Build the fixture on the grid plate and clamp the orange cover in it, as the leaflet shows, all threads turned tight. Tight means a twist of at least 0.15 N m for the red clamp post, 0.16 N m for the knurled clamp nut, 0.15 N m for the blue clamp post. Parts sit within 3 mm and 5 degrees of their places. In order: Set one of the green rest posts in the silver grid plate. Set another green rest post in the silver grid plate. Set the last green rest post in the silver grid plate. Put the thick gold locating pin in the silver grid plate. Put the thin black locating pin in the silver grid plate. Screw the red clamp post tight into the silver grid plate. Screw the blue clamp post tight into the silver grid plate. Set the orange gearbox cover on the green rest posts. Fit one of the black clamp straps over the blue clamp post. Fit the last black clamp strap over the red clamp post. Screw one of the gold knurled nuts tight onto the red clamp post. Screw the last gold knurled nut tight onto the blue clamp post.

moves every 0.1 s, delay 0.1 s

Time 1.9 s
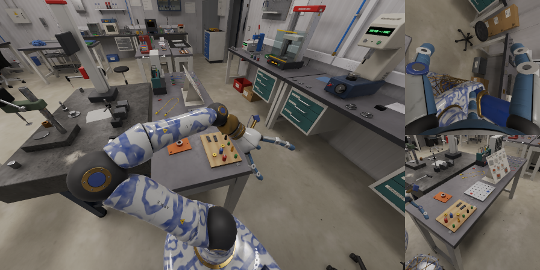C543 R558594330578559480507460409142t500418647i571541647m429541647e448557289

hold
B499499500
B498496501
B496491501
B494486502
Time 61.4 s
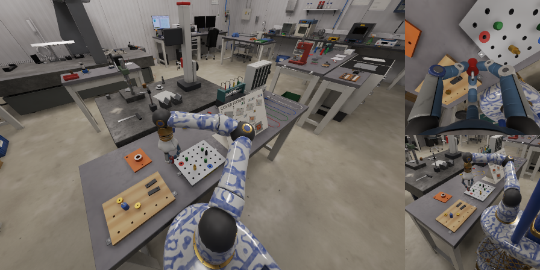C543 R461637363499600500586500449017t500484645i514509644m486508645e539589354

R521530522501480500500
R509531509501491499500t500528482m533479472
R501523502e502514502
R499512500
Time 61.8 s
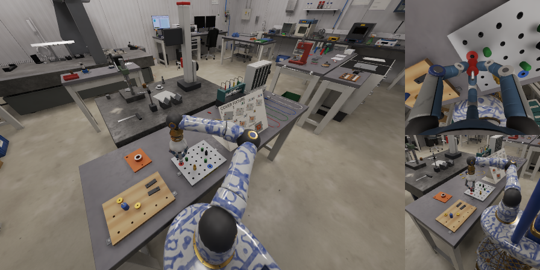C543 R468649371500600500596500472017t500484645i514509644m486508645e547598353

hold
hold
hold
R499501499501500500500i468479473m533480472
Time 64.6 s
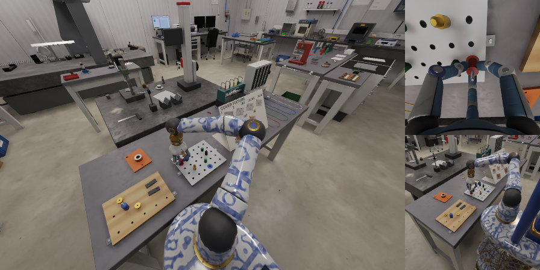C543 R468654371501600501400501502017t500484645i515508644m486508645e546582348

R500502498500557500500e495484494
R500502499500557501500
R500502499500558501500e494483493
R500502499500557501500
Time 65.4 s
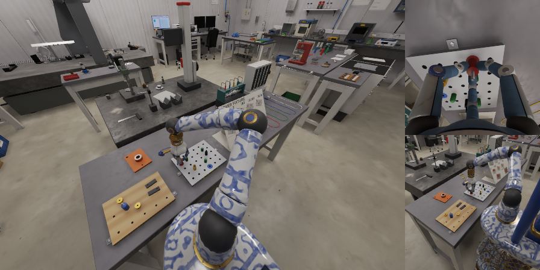C543 R468654371501600501497499600017t500484645i515508644m486508645e540567342

R500503499500557500500
R500503499500557500500e486482489
R500503499500558500500
R500503499500557500500e485483489
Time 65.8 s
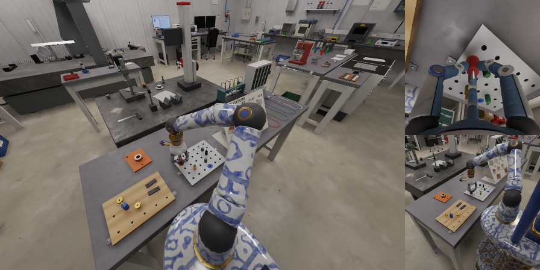C543 R468654371501600501578499563017t500484645i515508644m486508645e535558337

R500503499500557500500
R501503499500557500500
R501503499500553500500e469477481
R501503500500535500500
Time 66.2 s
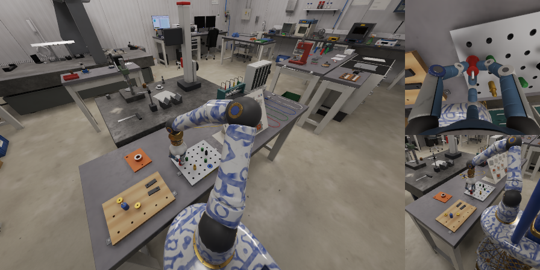C543 R468654371501600501599500488017t500484645i515508644m486508645e527550332

Rt500529481i466481473m531478473
R501503500500503500500
hold
hold
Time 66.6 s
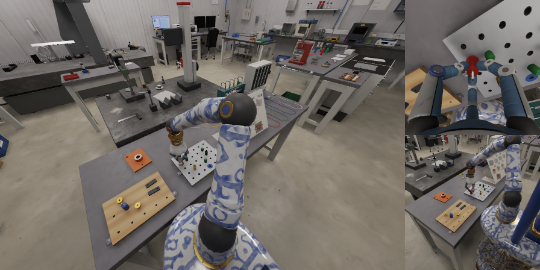C543 R468654371500600501595500468017t500484645i515508644m486508645e521546328

Rt500523486i473485481m525483481e495498499
R501503500500497499500t500508496i490494495m509494495
R501503500500488499500t500499500i500500501m500500501e495499499
R501503500499477500500t500499500i501500500m499500500
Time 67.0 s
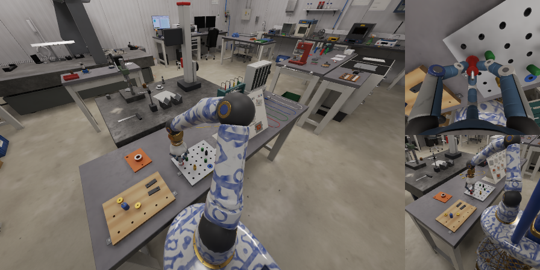C543 R468654371501600501596500471018t500483645i515508645m485508645e520546328

R500503499499462500500t500499500i502501500m499501500
R500502499500450500500t500499499i502501499m499501499e515510510
R500500499500444500500t500498500i503501500m498502500
R500499500500443500500t500497500m498502500e519514512
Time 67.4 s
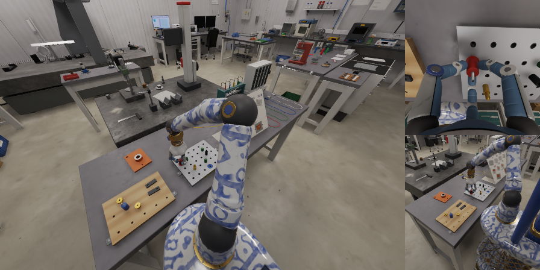C543 R468654370501600501596499528023t500480645i518510645m483509645e523547329

R500499500500443500500t500499500i502500500
R500500500500443500500t500498500i501501500m498502500e519517513
R500500500500443499500t500498501i502501501m497502501
R500500500500443499500t500497501i502502501e517519514
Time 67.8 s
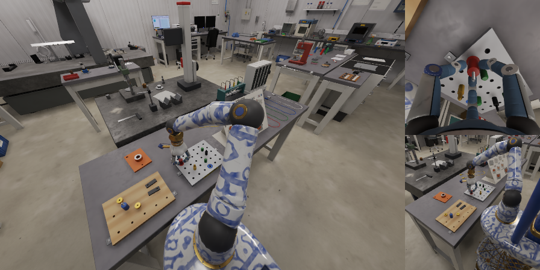C543 R468654370501600501545499590028t500478645i520511645m481511645e531553334

R500500500500443500500t500497501
R500500500499444500500t500498501m498501501e515521512
R500500500499443500500i501501501
R499499500500443500500e512521511
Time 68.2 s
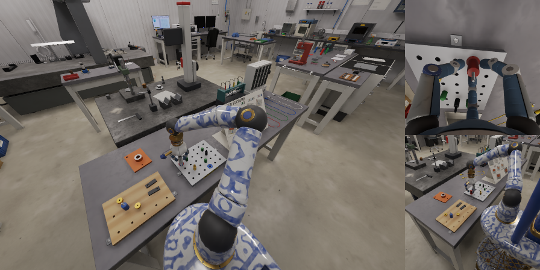C543 R468654370501600501465499594033t500475646i521512646m479512646e537561339

R500499500500443500500
R500500500500444499500e509520511
R500500500500443499500
R500500500500443500500e508520509
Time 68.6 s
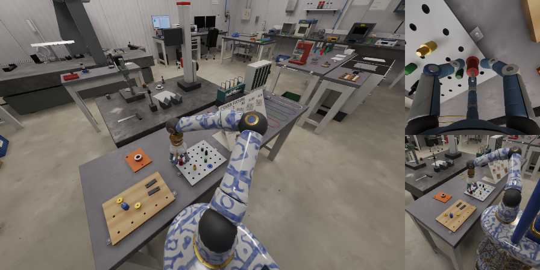C543 R468654371501600501408500538035t500475647i522513647m478513647e542570343

R500500500500444500500
R499500500500443500500e506520508
R499500500500443499500
R500500500500444499500e504519507
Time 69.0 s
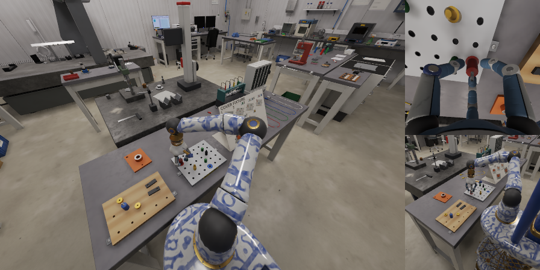C543 R468654371500600501409501459035t500475647i522513647m478513647e545578347

R500499499500443500500
R500499500500443500500e504517506
R500499500501443500500
R499500500501444500500e502516505
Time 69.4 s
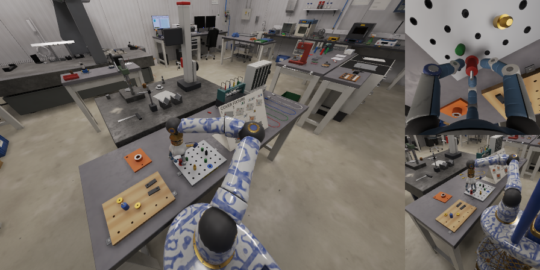C543 R468654371501600501468501405035t500475647i522513647m478513647e547585349

R500500499500443499500
R500500500500443499500e500516505
R500500500500444500500
R500500500500443500500e501515504
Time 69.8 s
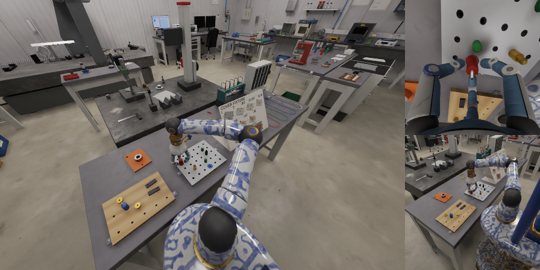C543 R468654370501600501547500412035t500475647i522513647m478513647e547591351

R500499500500443499500
R500499500500447500500e500512503
R500500500500467500500
R500500500500487500500
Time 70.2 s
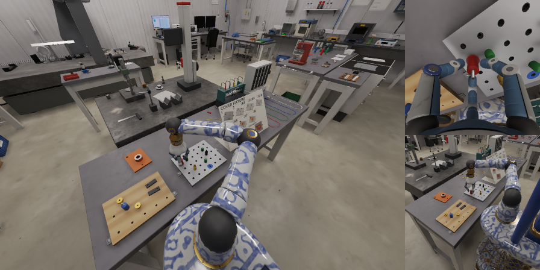C543 R468654370501600501593499463035t500475647i522513647m478513647e547597353

R500500500
hold
Rt500503500i497498500m503499500
Rt500505500i495497500m504498500
R500500501500501500500t500505500m505497500
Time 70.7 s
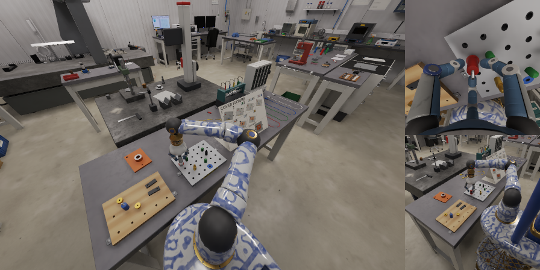C543 R468654370501600501597499474034t500475647i522513647m478512647e547598353

R500499501t500505500i495497500m504497500
R500499500500503500500t500505500i495497500m505497500
R500499500500510500500t500504499i495497498m505497498
R500500500500520500500t500511495i485492492m514492493e501497499
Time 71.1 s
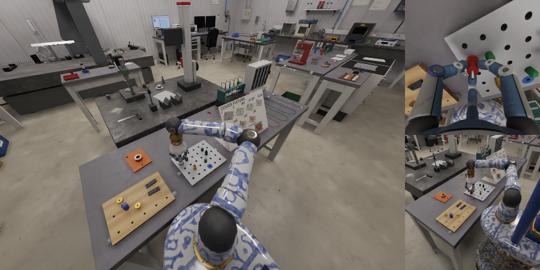C543 R468654371501600501596499472022t500481647i517510647m483510647e547597353

R500500500500535500500t500513493i483491489m516491490
R500500500500547500500t500511494i485492491m513492492e499491498
R500500500500553500500m513491492
R500499500500554501500t500513493i481491489m517489490e500488496
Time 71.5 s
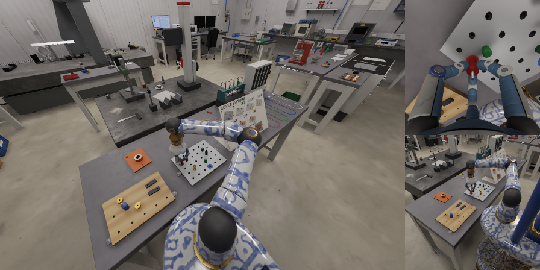C543 R468654371501600501573500432018t500483646i516508646m485509646e547594352

R500499500501555500500t500517491i476488485m521487486
R500499500500555500500t500520489i474487482m524485483e499486496
R500499499500555500500i474486482
R500499500500555501500e499487496
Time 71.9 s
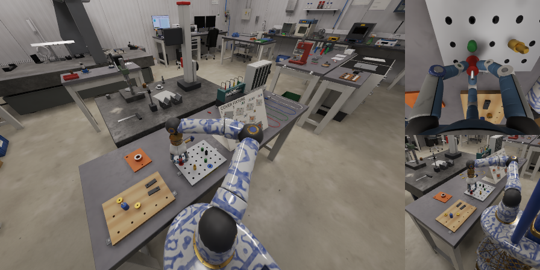C543 R468654371501600501504501400018t500483646i515508646m486508646e547588351

R500499499500555500500
R500499500500555500500e498486495
R500499499500554500500
R500499499500555501500e497484493
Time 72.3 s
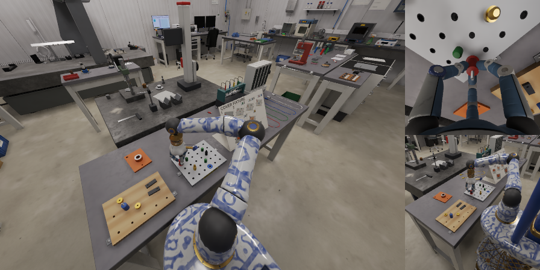C543 R468654371501600501432502427017t500483646i515508646m486508645e546582349

R500499499500555501500
R500500499500555500500e495483493
R500500499500555500500
R500500500500554500500e494483493
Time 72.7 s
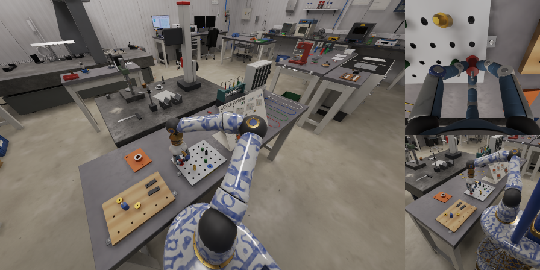C543 R468654371501600501400501497017t500483646i515508646m485508646e544575346

R500500499500554501500
R500500499500555501500e493482491
R500500499500555500500i474487482m525485482
R500500500500555500500e489482491
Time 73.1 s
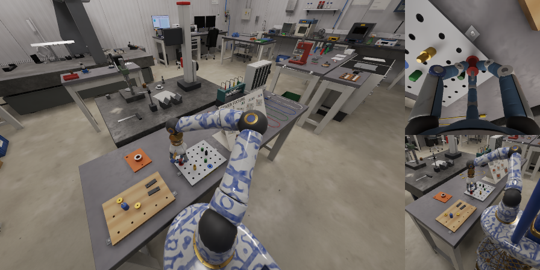C543 R468654371501600501427500568017t500484645i515508646m485508646e541567342

R500500500500555500500
R500500500500554501500t500521489i473486482e489482489
R500500500500555500500
R500500500500554500500e486483488
